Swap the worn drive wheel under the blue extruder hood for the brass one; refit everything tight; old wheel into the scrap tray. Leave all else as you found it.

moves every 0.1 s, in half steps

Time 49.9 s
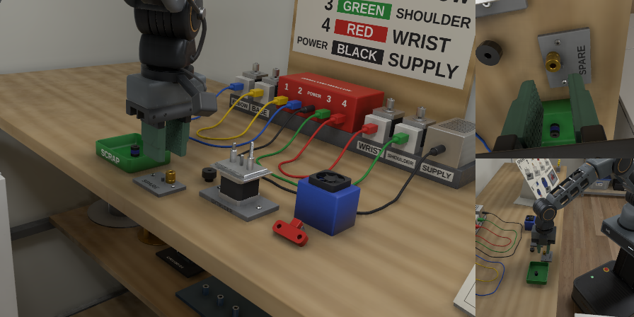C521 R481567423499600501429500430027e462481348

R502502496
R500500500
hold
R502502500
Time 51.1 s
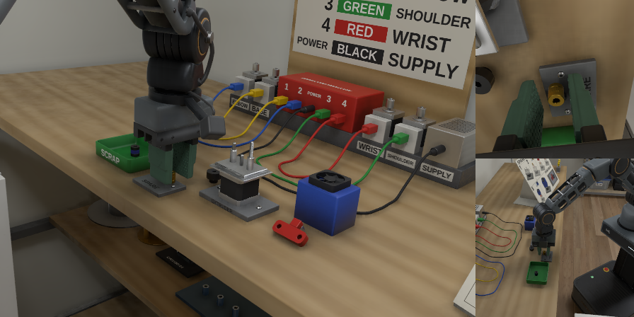C521 R483573420499600500429499430027e464483349

hold
hold
R500500500500500498473
hold
hold
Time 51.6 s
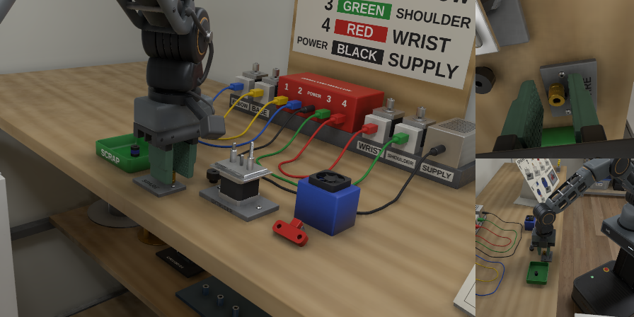C521 R483573420500600500429500430027e464483349

hold
hold
hold
hold
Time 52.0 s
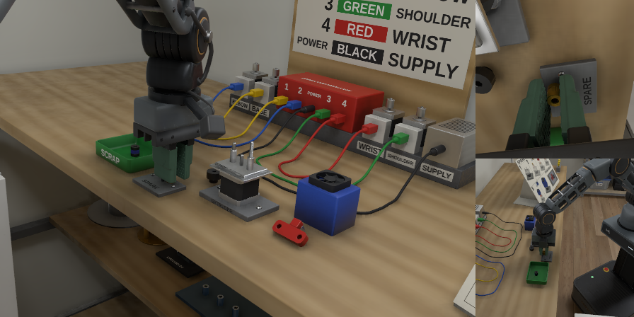C521 R483573420500600500429500430013e464483349

hold
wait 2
R500490500
R502476500
R506454497
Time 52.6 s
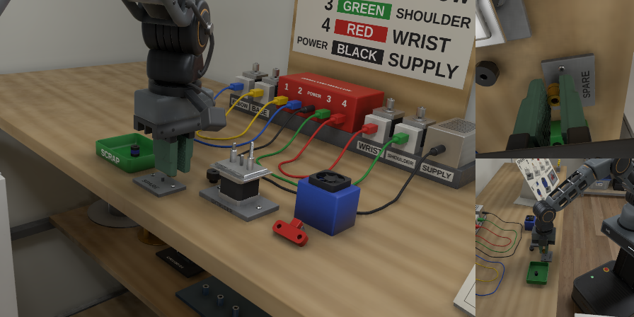C521 R484570420500600500429500430013e464482348

R511436493
R525428487
R538430484500498500500
R554442476
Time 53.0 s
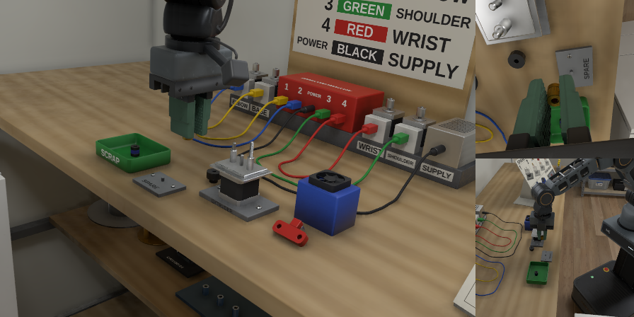C521 R490554417500600500429500429013e465477342

R563456471
R569480468
R565504471
R548522479
